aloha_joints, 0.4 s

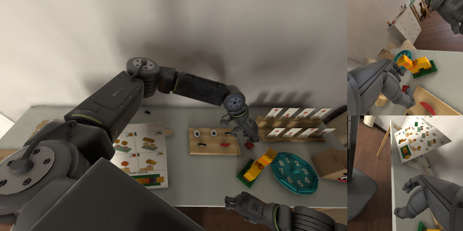R joints 91 60 -137 139 -133 24 -173, 264 -122 846, -1 0 -100, 7 100 0, 47, tips 13 9 104, 20 68 105, 5 69 105, -9 34 55, -18 32 50. L joints 85 22 -101 88 102 -42 -29, 497 -53 920, 1 -1 -100, -6 100 -1, 23, tips 13 -14 91, 13 -63 92, 5 -36 63, -8 -34 55, -18 -33 50. Torso joints 738. Base. Head 31 50. Camera 120 39 1404, 55 33 -77, 52 -86 0
[1.477, 0.377, -1.762, 1.536, 1.781, -0.735, -0.498, 0.28, 0.013, -0.014, 0.091, 0.013, -0.063, 0.092, 0.005, -0.036, 0.063, -0.008, -0.034, 0.055, -0.018, -0.033, 0.050, 1.583, 1.045, -2.396, 2.426, -2.325, 0.420, -3.016, 0.58, 0.013, 0.009, 0.104, 0.020, 0.068, 0.105, 0.005, 0.069, 0.105, -0.009, 0.034, 0.055, -0.018, 0.032, 0.050, 0.738, 0.000, 0.000, 0.000, 0.541, 0.878]

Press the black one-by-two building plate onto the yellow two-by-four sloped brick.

[1.530, 0.699, -1.909, 1.779, 1.516, -0.570, -0.096, 0.22, 0.014, -0.018, 0.090, 0.013, -0.060, 0.091, 0.006, -0.036, 0.063, -0.008, -0.034, 0.056, -0.018, -0.033, 0.050, 1.602, 1.048, -2.402, 2.437, -2.310, 0.425, -3.020, 0.58, 0.013, 0.009, 0.104, 0.020, 0.068, 0.105, 0.005, 0.069, 0.105, -0.009, 0.034, 0.055, -0.018, 0.032, 0.050, 0.734, 0.000, 0.000, 0.000, 0.541, 0.878]
